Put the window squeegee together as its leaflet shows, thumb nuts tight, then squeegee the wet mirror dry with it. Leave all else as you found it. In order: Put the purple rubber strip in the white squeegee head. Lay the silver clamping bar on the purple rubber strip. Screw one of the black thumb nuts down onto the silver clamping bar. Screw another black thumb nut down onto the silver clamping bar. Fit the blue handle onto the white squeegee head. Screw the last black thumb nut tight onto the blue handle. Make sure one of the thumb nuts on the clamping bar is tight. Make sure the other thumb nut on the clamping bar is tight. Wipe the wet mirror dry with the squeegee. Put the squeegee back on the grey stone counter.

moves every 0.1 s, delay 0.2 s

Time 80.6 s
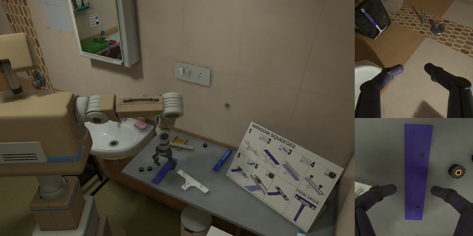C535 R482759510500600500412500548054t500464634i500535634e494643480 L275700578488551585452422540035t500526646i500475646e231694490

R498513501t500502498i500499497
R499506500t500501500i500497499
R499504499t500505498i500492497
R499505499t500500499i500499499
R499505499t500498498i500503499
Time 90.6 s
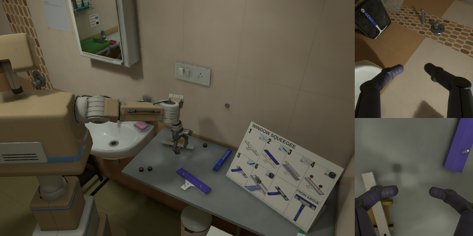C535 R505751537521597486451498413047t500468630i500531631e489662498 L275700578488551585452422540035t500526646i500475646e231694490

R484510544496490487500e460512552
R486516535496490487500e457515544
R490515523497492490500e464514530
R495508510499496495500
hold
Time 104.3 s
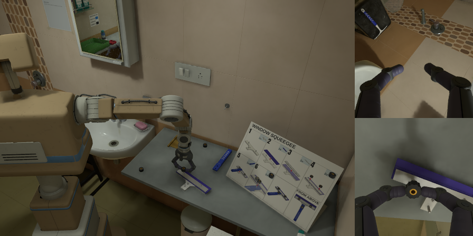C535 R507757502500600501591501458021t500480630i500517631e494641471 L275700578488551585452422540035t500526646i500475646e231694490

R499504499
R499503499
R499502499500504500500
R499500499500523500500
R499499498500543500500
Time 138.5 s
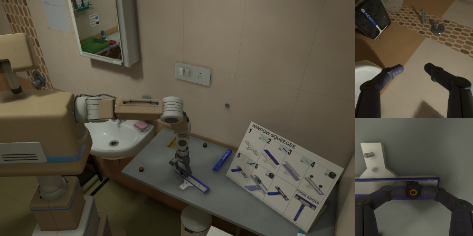C535 R506762503500600500439500579018t500482629i500516630e494645475 L275700578488551585452422540035t500526646i500475646e231694491

hold
R499504501
R499506500501504500500
R500506501501523500500
R500505501500540500500
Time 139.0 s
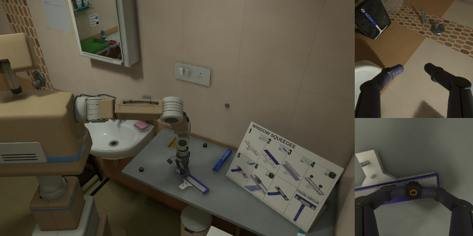C535 R506763503500600500451500587019t500482629i500517630e494645475 L275700577488551585452422540035t500526646i500474646e231694491

R500505501500534501500
R500505501500520501500
R500505501500508500500
hold
hold
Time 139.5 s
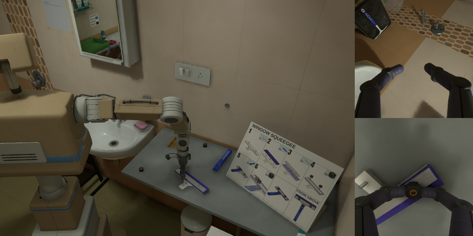C535 R506763503499600500496500600019t500481628i500516629e494646476 L275700577488551585452422540035t500526646i500475646e231694491

R500505500501513500500
R501505500501523500500
R501505500500517500500
hold
hold
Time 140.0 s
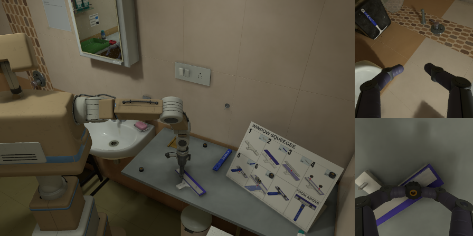C535 R506763503500600500514500599019t500481628i500517630e494646476 L275700578488551585452422540035t500526646i500475646e231694491

R501502500501501500500t500515492i500477486
R501498500t500505498i500491497
Rt500499500i500501500
R499498499t500497500i500503500
R496492500t500495501i500505500
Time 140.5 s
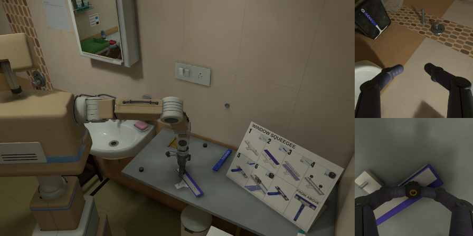C535 R506762503499600500520500598019t500481629i500516630e494645475 L275700578488551585452422540035t500526646i500475646e231694491

R491485501t500492500i500509500
R480480502t500494500
R472479503500496500500t500498500i500505500
R479485502500477500500
R492494501500456500500t500501501
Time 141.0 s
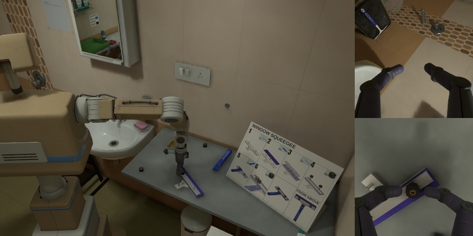C535 R502758504500600501520499598035t500473629i500525630e494642472 L275699578488551585452422540035t500526646i500475646e231694491

R499499500500448500500
R500500499500446500500
R499499499500446500500
R499498499500446500500
R499498499500445499500e500500500
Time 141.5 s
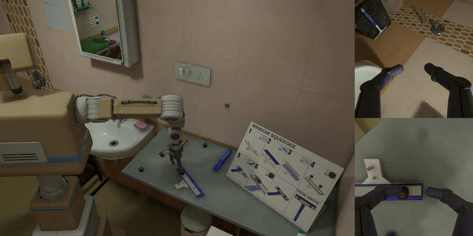C535 R497754505500600500447499585036t500473630i500526630e494640471 L275700578488551585452422540035t500526646i500475646e231694491

R499499499501445499500
R499499499500446500500
R499498499500446500500
R499498499500444500500
R499499499500445500500
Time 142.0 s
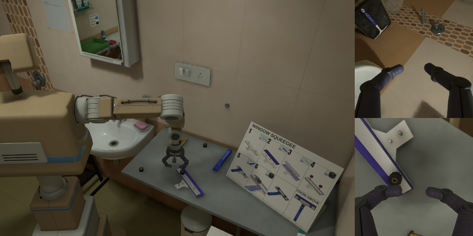C535 R497754505500600500400500499036t500473630i500526630e494639472 L275700577488551585452422540035t500526646i500475646e231694491

R499499499501445500500e500501501
R496498499501447499500 Le499497500
R480494502501463499500
R462491505500476500500
R454492507500483500500
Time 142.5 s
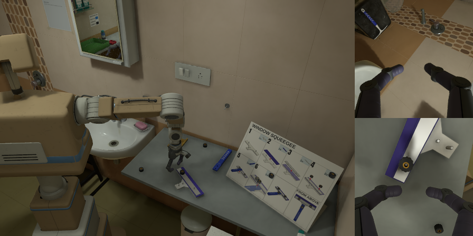C535 R496754505500600501449500414036t500473630i500526630e494639472 L275700578488551585452422540035t500526646i500474646e231694491

R452495507500485500500
R453499506499485500500
R453502507499484500500
R454505507500485500500
R455509506500485500500
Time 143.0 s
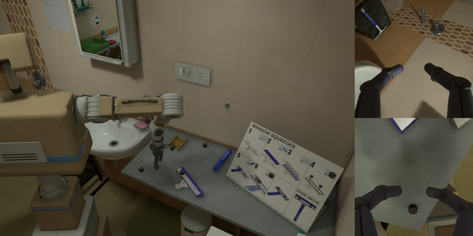C535 R473752508500600500484500401036t500473630i500526630e494642477 L275700578488551585452422540035t500526646i500474646e231694491

R461515505500485500500
R470519504500486500500
R483512501500491500500
R494503499e498503508
hold
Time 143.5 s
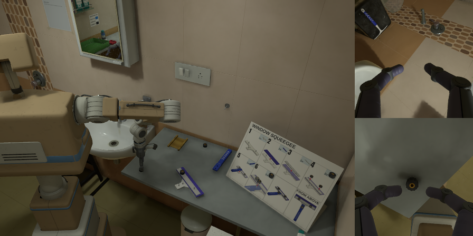C535 R451759512500600500513500401036t500473630i500526630e491659492 L275700578488551585452422540035t500526646i500475646e231694491

hold
hold
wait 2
R500499499
R501499499
hold
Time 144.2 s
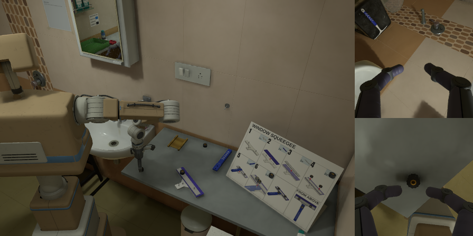C535 R449760512500600500516500401036t500473630i500526630e491659493 L275700578488551585452422540035t500526646i500475646e231694491

hold
hold
R500509499
R500518500
R500516500
R500509499
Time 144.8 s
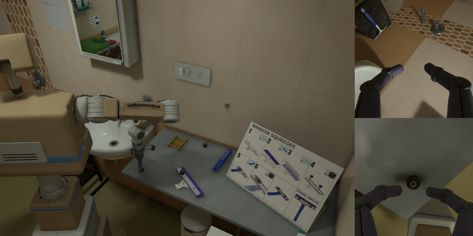C535 R450762512500600500516500401036t500473630i500526630e490660494 L275700578488551585452422540035t500526646i500475646e231694491

R499503499
hold
hold
hold
Rt500505500i500495501
hold
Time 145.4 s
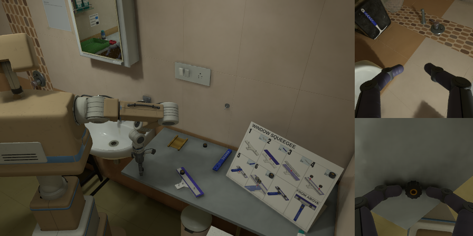C535 R450767512500600500516500401036t500473630i500526630e489663494 L275700578488551585452422540035t500526646i500475646e231694491

Ri500495500
Rt500502500i500494500
Rt500502500
Rt500502500i500497500
Rt500499499i500499499
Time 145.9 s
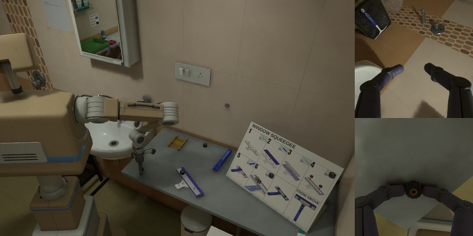C535 R450767512500600500516500401025t500479630i500520631e489663494 L275700578488551585452422540035t500526646i500475646e231694491

Rt500505497i500490495
Rt500510494i500482490
hold
R501496498t500511495i500485492
R502490498t500509496i500487494
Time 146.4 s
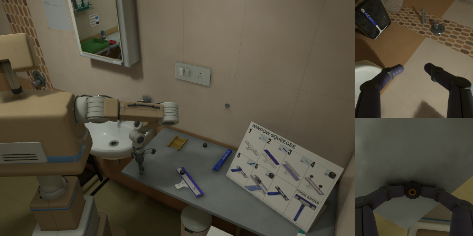C535 R450767512500600500516500401020t500479629i500516630e489663494 L275700578488551585452422540035t500526646i500475646e231694491

R505485496t500507497i500489495
R510483493t500506497i500490496
R519482489500495500500t500505498i500492497
R528481484500488500500t500504498i500493497
R536482480500484500500i500494498
